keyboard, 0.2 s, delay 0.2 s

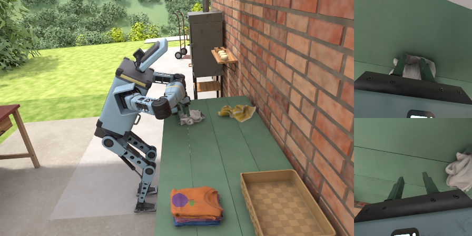R -2 765 1576, 15 98 -8, -36 13 92, 48. L -71 913 1788, 21 98 2, -3 -1 100, 35. Base. Camera 1717, -4 45 89, 100 9 0

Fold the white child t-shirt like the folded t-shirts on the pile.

-
